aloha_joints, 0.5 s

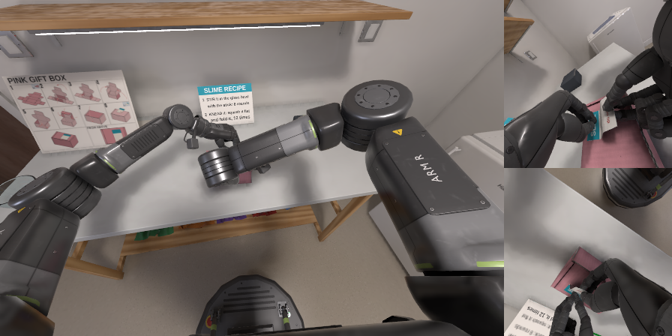R joints 102 5 -110 104 -125 79 109, 505 31 905, 96 -3 -27, -27 1 -96, 0, tips 15 40 124, 24 51 125, 6 51 125, -10 43 56, -22 42 51. L joints 74 30 -69 77 99 -55 -39, 568 35 889, 6 -20 -98, -26 94 -21, 0, tips 15 -45 122, 24 -51 126, 5 -49 124, -10 -43 56, -22 -42 51. Torso joints 250. Base. Head -4 45. Camera 111 -4 1334, 64 -5 -77, -7 -100 1
[1.295, 0.519, -1.200, 1.352, 1.723, -0.959, -0.678, 0.00, 0.015, -0.045, 0.122, 0.024, -0.051, 0.126, 0.005, -0.049, 0.124, -0.010, -0.043, 0.056, -0.022, -0.042, 0.051, 1.779, 0.095, -1.914, 1.813, -2.177, 1.378, 1.900, 0.00, 0.015, 0.040, 0.124, 0.024, 0.051, 0.125, 0.006, 0.051, 0.125, -0.010, 0.043, 0.056, -0.022, 0.042, 0.051, 0.250, 0.000, 0.000, 0.000, -0.068, 0.794]

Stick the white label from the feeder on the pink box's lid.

[1.287, 0.515, -1.204, 1.344, 1.721, -0.956, -0.686, 0.00, 0.017, -0.057, 0.117, 0.022, -0.043, 0.122, 0.006, -0.043, 0.121, -0.010, -0.043, 0.056, -0.022, -0.042, 0.051, 1.779, 0.098, -1.915, 1.813, -2.179, 1.376, 1.898, 0.04, 0.015, 0.035, 0.124, 0.024, 0.055, 0.126, 0.006, 0.056, 0.125, -0.010, 0.044, 0.056, -0.021, 0.041, 0.052, 0.249, 0.000, 0.000, 0.000, -0.067, 0.794]
